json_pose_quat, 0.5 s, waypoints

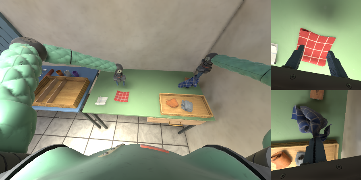R 811 -643 1018, 0 -1 -100, 9 -100 1, 2. L 769 151 944, 0 0 -100, -5 -100 0, 55. Base. Head 0 52. Camera 142 -5 1666, 61 0 -79, 0 -100 0
{"right": {"position": [0.811, -0.643, 1.018], "rotation": [0.004, 0.999, 0.043, -0.001], "gripper": 0.002}, "left": {"position": [0.769, 0.151, 0.944], "rotation": [0.001, -1.000, 0.027, 0.002], "gripper": 0.055}, "base": [0.000, 0.000, 0.000], "head": [0.001, 0.909]}

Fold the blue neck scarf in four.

{"right": {"position": [0.832, -0.590, 1.088], "rotation": [0.003, 1.000, 0.019, -0.002], "gripper": 0.000}, "left": {"position": [0.768, 0.150, 0.944]}, "head": [0.003, 0.908]}
